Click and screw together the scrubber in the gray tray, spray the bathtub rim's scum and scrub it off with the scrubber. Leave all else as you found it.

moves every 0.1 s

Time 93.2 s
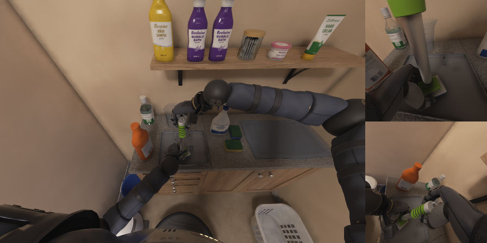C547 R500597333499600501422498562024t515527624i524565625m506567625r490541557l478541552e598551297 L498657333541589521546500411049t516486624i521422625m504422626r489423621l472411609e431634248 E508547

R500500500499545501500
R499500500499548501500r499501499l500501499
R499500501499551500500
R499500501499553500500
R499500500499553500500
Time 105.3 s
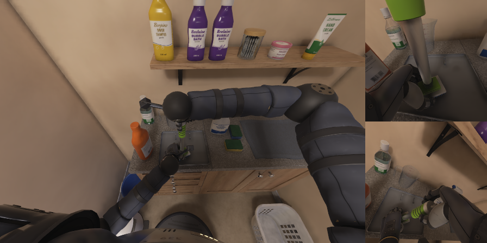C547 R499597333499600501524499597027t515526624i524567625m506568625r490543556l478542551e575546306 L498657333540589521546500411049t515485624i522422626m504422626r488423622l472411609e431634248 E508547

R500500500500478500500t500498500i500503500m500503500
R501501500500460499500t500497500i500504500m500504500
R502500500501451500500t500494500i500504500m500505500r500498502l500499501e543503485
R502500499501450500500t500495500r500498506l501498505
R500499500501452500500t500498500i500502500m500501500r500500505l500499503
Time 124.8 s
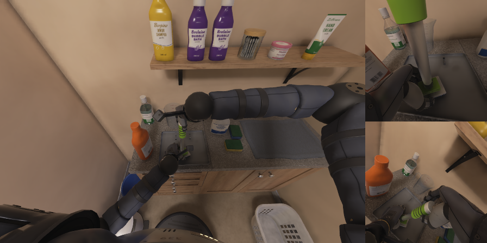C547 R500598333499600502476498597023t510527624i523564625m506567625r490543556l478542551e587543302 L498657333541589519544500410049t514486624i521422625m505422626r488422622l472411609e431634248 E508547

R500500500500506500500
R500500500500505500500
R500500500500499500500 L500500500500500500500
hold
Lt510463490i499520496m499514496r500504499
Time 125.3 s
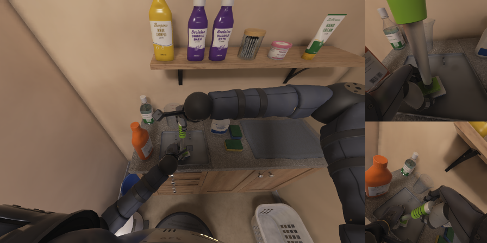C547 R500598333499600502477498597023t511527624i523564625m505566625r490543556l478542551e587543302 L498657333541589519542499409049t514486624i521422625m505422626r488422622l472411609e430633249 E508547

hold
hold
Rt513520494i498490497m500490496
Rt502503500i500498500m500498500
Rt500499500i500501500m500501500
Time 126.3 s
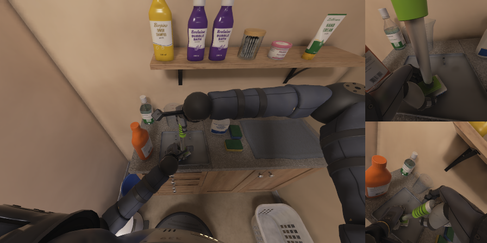C547 R500598333499600502478498598041t512519624i524573625m506576626r490542557l478541551e587543302 L498657333541589520544500410048t520486625i520422625m503424625r488425621l472411609e430634248 E508547

Rt503477500i500525500m500527499r500499504l501499503 Lt500463490
Rm501515500r500497504l501499506
Rm501504500r500498503 Lt498463490
Rr500499503l500499504
Rm500499500
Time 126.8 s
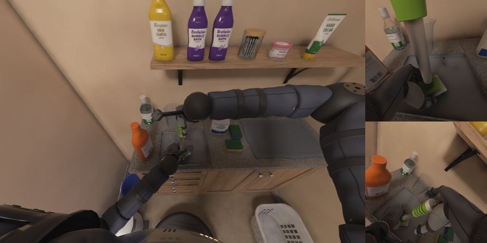C547 R500598333499600502478498598088t515496624i524598625m507599625r490540564l479539558e587543302 L498657333541589520544500410049t518486625i519422625m503423626r488425621l472411609e430634248 E508547

Rr500500502
R501491500r500500502 Lt499464490i501522496
R504471501502499499500
R511461502504497496500
R522471504508494492500
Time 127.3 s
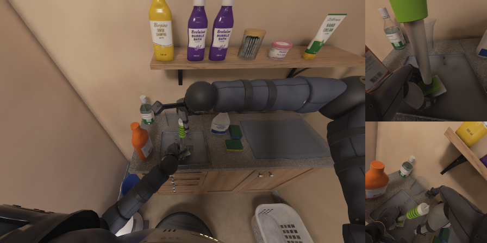C547 R502588334501600505476496597088t515495624i524598625m506599625r490540566l478539559e589538301 L498657333541589520544500410049t516486625i521422625m503423626r488424621l472411609e431634248 E508547

R530486506511491490500e522485486
R533495508512490489500
R528497507510492491500
R515499503506496495500 Lt499464490m501513496r500502500
hold
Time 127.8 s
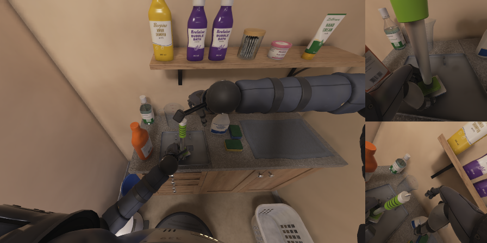C547 R516583337515596523462484591088t515495624i524598625m506599625r490540566l478539559e599534294 L498657333541589520544500410049t516486625i521422626m503423626r488424621l472411609e430634248 E508547

hold
hold
R500500500
hold
R499500502500499501500
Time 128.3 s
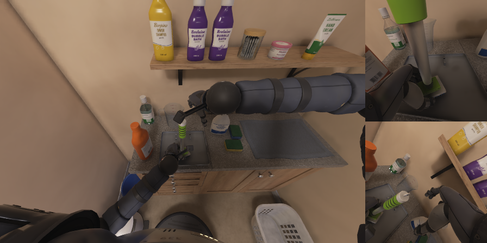C547 R516584337515596523461484591088t515495624i524598625m506599625r490540566l478539559e599534294 L498657333541589519544499410049t515486624i521422626m504422626r488423621l472411609e430634248 E508547

R497499505502498502500
R496498508504497503500e505511500
R495497512506496505500e506518500
R494497516509494506500e509522499
R495496519511494507500e509525498
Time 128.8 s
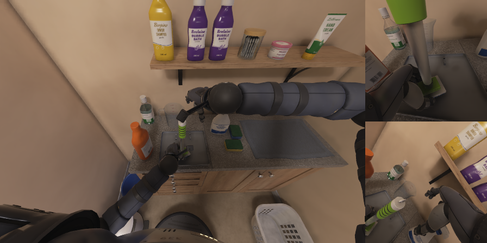C547 R513582343507594533457473586088t515495624i524598625m506599625r490540566l478539559e601540294 L498657333541589519544499410049t514486624i521422626m504422626r488423622l472411609e430634248 E508547

R497495521513494507500e512531496
R500494523515493507500e512536494 Lt502464490i499521495m501513496
R504493524518493506500e514539490
R509494524520494504500e514541487
R515496523521495501500e513541484
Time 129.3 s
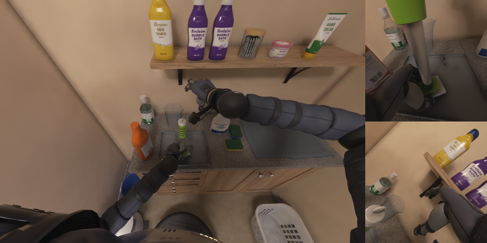C547 R514578357492581559451445568088t515495624i524598625m506599625r490540566l478539559e608559290 L498656333541589519544499410049t514486624i520422625m504422626r488423621l472411609e430634248 E508547

R520498521522497498500e515541480
R525502517523498495500e513541477
R528505513524498492500e513540473
R531509509523499488500e513537470
R533515504522500484500e512534467
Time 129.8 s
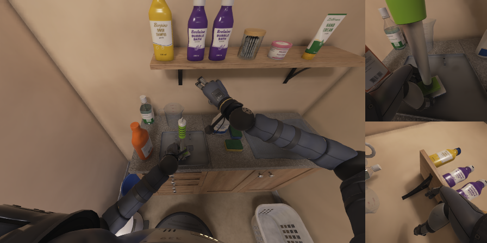C547 R528579366497551586441430539088t515495624i524598625m506599625r490540566l478539559e615580277 L498657333541589519544499410049t514486624i520422625m504422626r488423621l472411609e430634248 E508547

R532519499520500481500e510531466 Lt503464490
R530523495518500478500e510527465
R527526492516499476500e509522466
R525529489514499475500e508518467
R522531487512499475500e507514468
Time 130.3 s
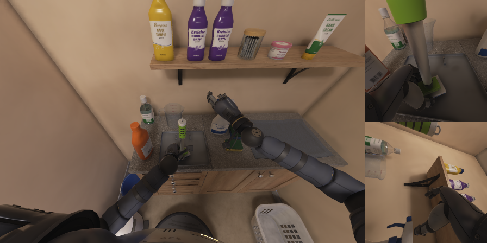C547 R544591363510520598415451518088t515495624i524598625m506599625r490540566l478539559e620593259 L498657333541589519544499410049t515486624i520422625m504422626r488423621l472411609e430634248 E508547

R519531486509498476500e507510471
R517530486507498477500e506507474
R515528486505498479500e505505477
R512525488504498482500e504503481
R509521489503497485500
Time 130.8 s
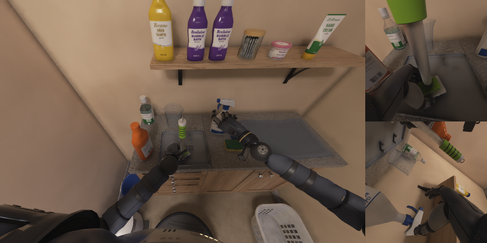C547 R553606356510503599401488511088t515495624i524598625m506599625r490540566l478539559e623597245 L498657333541589519544499410049t515486624i520422625m504422626r488423621l472411609e430634248 E508547

R507516492502498489500
R505511495501499493500
R502505497500500496500
R501501499
R500499500500500500500
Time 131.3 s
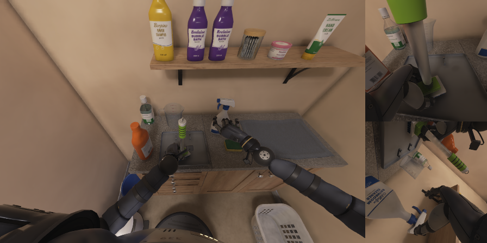C547 R555611353508500600400501508088t515495624i524598625m506599625r490540566l478539559e624596242 L498657333541589519544499410049t515486624i520422625m504422626r488423621l472411609e430634248 E508547

R500500500
hold
R500500505500499500500t500505500i500495500m500494500
R501500514500498500500
R503501522500497500500i500496500
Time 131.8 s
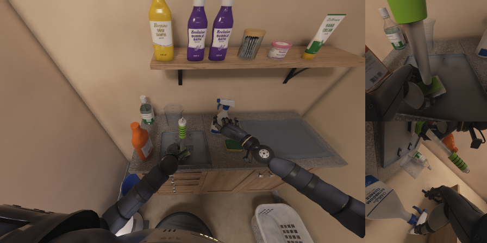C547 R555611356507500600400500507080t515499625i524594626m506594625r490540566l478539559e622599243 L498657333541589519544500410049t515486624i520422625m504422626r488423621l472411609e430634248 E508547

R504501525500497500500t500507500i500497500m500496500r500501499
R505503524500497501500t500501500i500499500m500499500r500501500
R504500524500497501500
R502500523
R501499524
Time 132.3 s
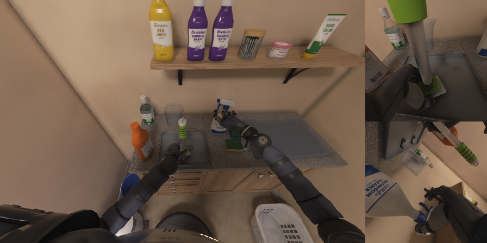C547 R557611369502500600400499502075t515502625i524592626m506592625r490541566l478539559e608614247 L498657333541589519544499410049t515486624i520422625m504422626r488423621l472411609e430634248 E508547

R500501520
R500500514
R500499507
R500499503
hold
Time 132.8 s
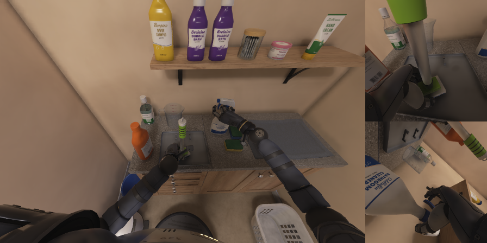C547 R557611376502500600400499502075t515502625i524592626m506592625r490541566l478539559e604614253 L498657333541589519544499410049t515486624i520422625m504422626r488423621l472411609e430634248 E508547

hold
Lt504464490
hold
R500500499
hold
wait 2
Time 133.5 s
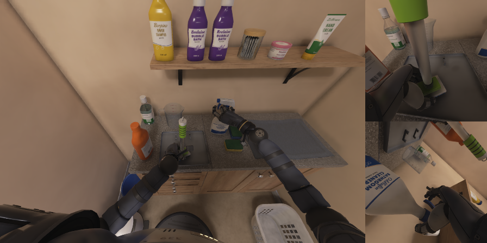C547 R557611376502500600400499502075t515502625i524592626m506592625r490541566l478539559e604614252 L498657333541589519544500410049t516486625i520422625m504423625r488424621l472411609e430634248 E508547

Rt500504500i500496500m500495500
Lt501463490
Rt500504500i500496500m500495500
Rt500504500i500495500m500495500
Rt500504500m500495500
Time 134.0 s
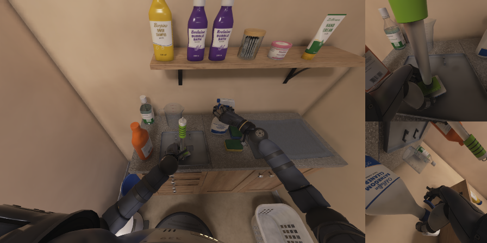C547 R557611376502500600400499502064t515507625i524586625m506586625r490541566l478539559e604614252 L498657333541589519544500410049t516486625i520422625m504422625r488424621l472411609e430634248 E508547

Rt500504500i500495500m500500501
Rt500504500i500495500m500501500
Rt500504500i500495500
Rt500504500i500500499
Rt500502500i500498500m500498500
Rt501506500i499496500m500495500r500500498l500501498
Rt501509499i499493500m500494499r500500497l501500497
Rl501501497
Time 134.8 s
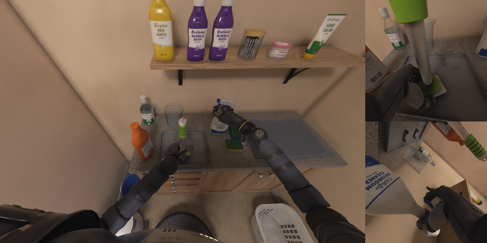C547 R557611376502500600400499502057t515512624i524582625m506585625r490541564l479539557e604614253 L498657333541589519544500410049t516486625i520422625m504422625r488423621l472411609e430634248 E508547

Rt500509499i500493499m500494499r500500497l501501498
Ri500494500r500500497l501500498
Rl500500498
Rr499500497l500500498
R500492499 L500493499
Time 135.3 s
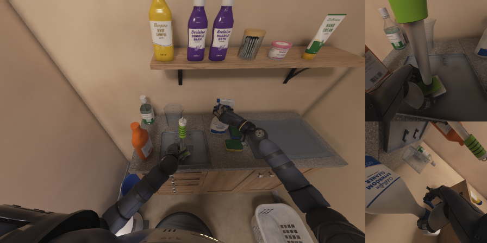C547 R557611376502500600400499502055t515513624i524581626m507585625r490540560l479540554e604614252 L498657333541589519544499410049t516486625i520422625m504422625r488423621l472411609e430634248 E508547

R501478497t501508500r500501497l500501498 L500478499
R502468492501499499500 L498468494500497500500e502500508
R502468481501498499500t496509499m500498500r500501498l500501498 L495467485500493500500t501463490i500521496e497499508
R502475470501497500500 L492475477501490500500e499500498
R503485464501497500500t493510499m500499500r499501498l500501499 L490484473501489500500e504502485
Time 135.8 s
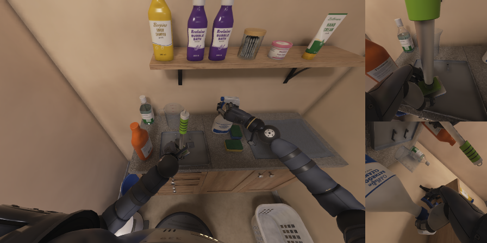C547 R558599366499500600400500499057t519511625i525583626m507583625r490542557l478541552e616603249 L496643326538589524553500416049t515486624i521422625m504423625r488423621l472411609e431633250 E508547

R504493462501496500500 L492492476500490500500e505502483
R505495463501496500500 L496496488e503500491
R504497463500497499500
R504498464500497499500
R504498464500497500500
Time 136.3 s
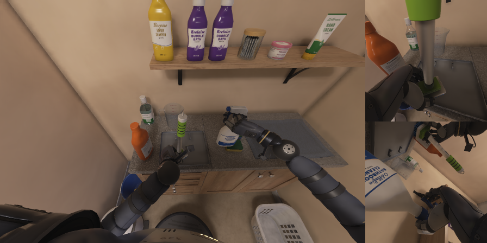C547 R560598347492500600400500492057t518511625i525583626m507583625r490542556l478542551e622602231 L494642322536589527559500419049t515486624i521422625m504423625r488423621l472411609e432634245 E508547

R504497462501496500500t494510499r500501500
R504497462501496499500
R504498462500497499500
R504498463500497500500
R504498463500497500500
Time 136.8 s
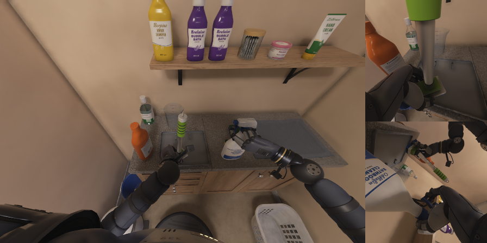C547 R562597327486500599401500486057t517511624i525583626m507583625r490543556l478542551e621601211 L494642322537589526559500419049t515486624i521422625m504423625r488423621l472411609e432634245 E508547

R503498470501497500500
R501498484
Rt494510499
hold
hold
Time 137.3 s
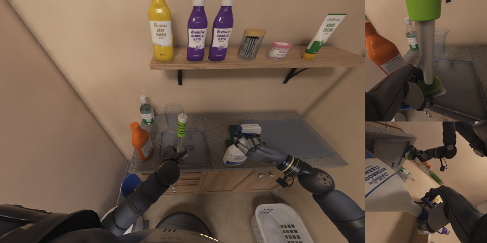C547 R562597321484499599401500484057t516511624i525583626m507583625r490543556l478542551e619601203 L494642322536589527559500419049t515486624i521422625m504423625r488423621l472411609e432634245 E508547

hold
R500499498500500499500
R499499498 L500499498
L500499498
R499498499
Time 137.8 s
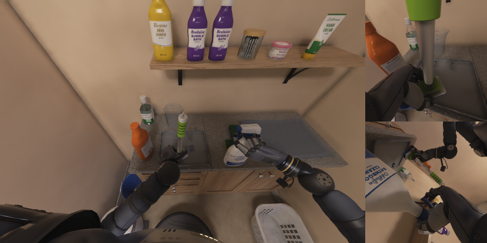C547 R562597321484500599401500484057t515511624i525583626m507583625r490543556l478542551e619600203 L494642322536589527559500419049t515486624i521422625m504423625r488423621l472411609e432634245 E508547

hold
hold
Lt503464490m501512497r499502500 E501500
E513501
E537502
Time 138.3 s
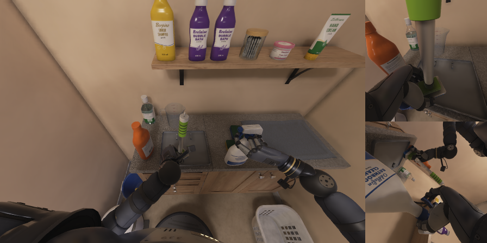C547 R565597319486500599401500486057t515511624i525583626m507583625r490543556l478542551e618600200 L497642322537589526557500418049t515486624i521422625m504422625r487423622l472411609e432634247 E510547

E569504
E601506
E627508
E646509
E655509
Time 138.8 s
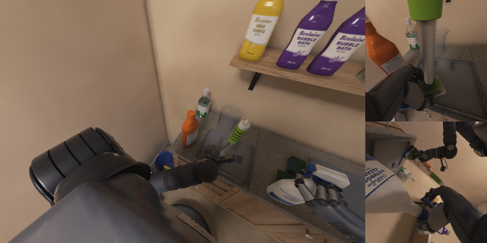C549 R604597267545500589411500545057t515511624i525583626m507583625r490543556l478542551e581600138 L549641308545589500500500400049t515486624i521422625m504422625r487423622l472411609e454633282 E544550

E653509
E641508
E619507
E589505
E554503
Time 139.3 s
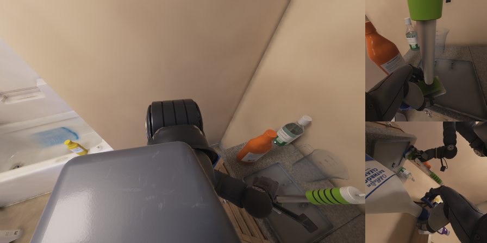C552 R604596195591500542458500591057t515511624i525583626m507583625r490543556l478542551e506599109 L587640261535589472438500421049t515486624i521422625m504422625r487423622l472411609e496632300 E583552

hold
hold
hold
hold
hold
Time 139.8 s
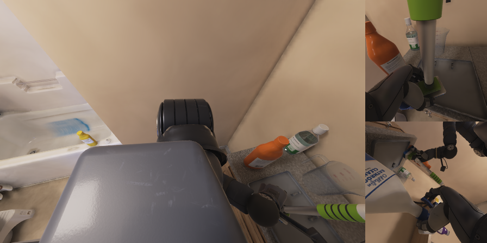C552 R602596189593500537463500593057t515511624i525583626m507583625r490543556l478542551e499599108 L588640256534589470434500425049t515486624i521422625m504422625r487423622l472411609e500632300 E586552

hold
hold
B494500507
B483500519
L497499501 B469499534
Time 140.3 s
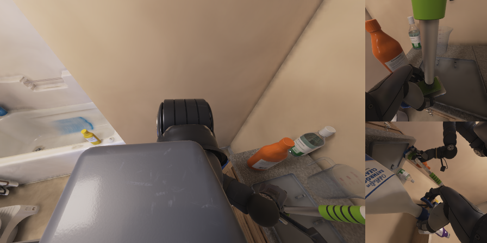C552 R602597189593500537463500593057t515511624i525583626m507583625r490543556l478542551e497599109 L587641256533590470434500425049t515486624i521422625m504423625r487423622l472411609e501632300 E586552

R494496502t496510499i498492499m501499500 B457498547
L493497502 B448497558
B442497564
R498498500 Lt504464489m500512497r501503500 B438496567
B437496568
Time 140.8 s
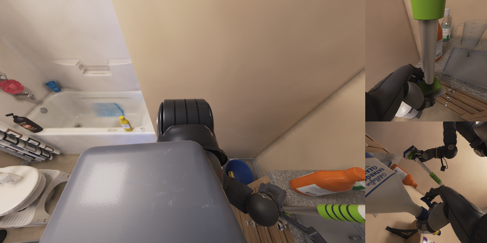C552 R602596189593500537463500593057t516511624i524583625m508583625r490543556l478542551e499599108 L588640256534589470434500425049t515485624i521422625m504423625r487423622l472411609e505632300 E586552

L499499500 B440496566
B446497559
B454498549
L502500499 B464498538
B476499526
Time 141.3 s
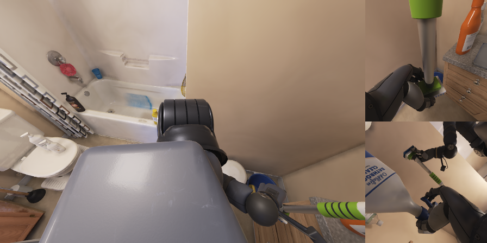C552 R602596189593499537463500593057t516511624i524583625m508583625r490543556l478542551e500599108 L588640256534589470434500425048t516485624i521422626m503423625r487423622l472411609e503632300 E586552

L502500499 B490499511
R502500499 L502501499t502464490r500503499 B499499502
L503501499 B501499505
B500499511
R498497500499500500500 B500499517
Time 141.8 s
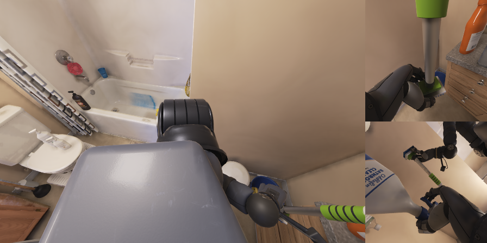C552 R602596189593500537463500593057t516511624i524583625m508583625r490543556l478542551e498599109 L588640256534589470434500425048t516485624i521422626m503423625r487423621l472411609e500632300 E586552

B500499521
R498498502 B500499526
R500499501 L500500501 B500499529
Lt501464490i500522495 B500499533
L499499501 B500499537
